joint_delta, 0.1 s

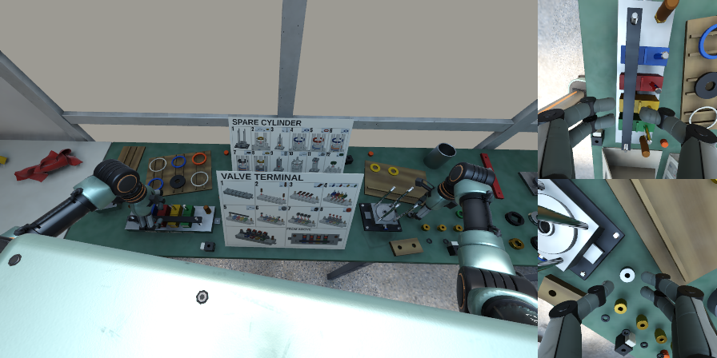R joints 20 28 63 27 -86 23, 501 -469 56, 0 0 -100, 82 -58 0, 36, tips 0 -27 145, 12 27 147, -12 26 147. L joints -25 55 116 50 -82 -150, 314 410 112, -2 0 -100, 99 15 -2, 28, tips 0 23 130, 12 -22 131, -12 -22 131. Torso joints 893. Base. Camera 119 11 788, 50 8 -86, 17 -99 0

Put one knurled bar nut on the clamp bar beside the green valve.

R506484459484535492499t500500501i500500500m500500500 L500500500500499500501t500500500i500499500m500499500 B500500500
